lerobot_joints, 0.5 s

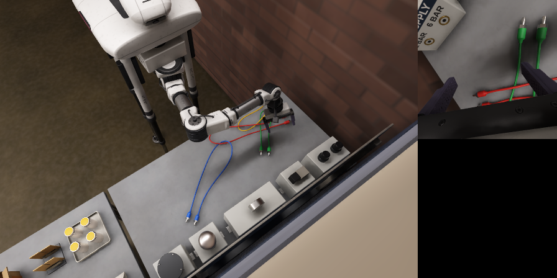R joints 17 102 -88 108 78 -80 121, 704 323 118, 40 14 -91, -39 -87 -31, 110. Torso joints 622. Base. Camera 1042 -269 1177, -40 22 -89, 55 83 -5
{"j1.pos": 17.1, "j2.pos": 101.8, "j3.pos": -88.5, "j4.pos": 108.0, "j5.pos": 77.9, "j6.pos": -80.1, "j7.pos": 120.5, "grip.pos": 100, "t1.pos": 622.4, "forward.pos": 0.0, "left.pos": 0.0, "turn_left.pos": 0.0}

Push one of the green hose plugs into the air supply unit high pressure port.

{"j1.pos": 12.5, "j2.pos": 104.4, "j3.pos": -89.3, "j4.pos": 101.9, "j5.pos": 87.3, "j6.pos": -96.4, "j7.pos": 127.3, "grip.pos": 100, "t1.pos": 621.8, "forward.pos": -0.1, "left.pos": 0.1, "turn_left.pos": 0.0}
